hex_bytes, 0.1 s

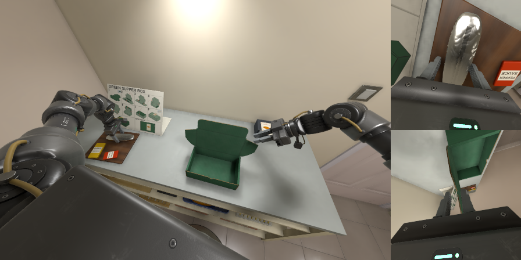R 282 468 375, -72 67 19, -28 -3 -96, 24. L -515 684 564, 0 100 -1, -2 -1 -100, 69. Base. Camera 1572, 0 74 67, 100 0 0

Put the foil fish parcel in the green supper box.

800800800800800800C8A7FF8048037F98047F466E800800800
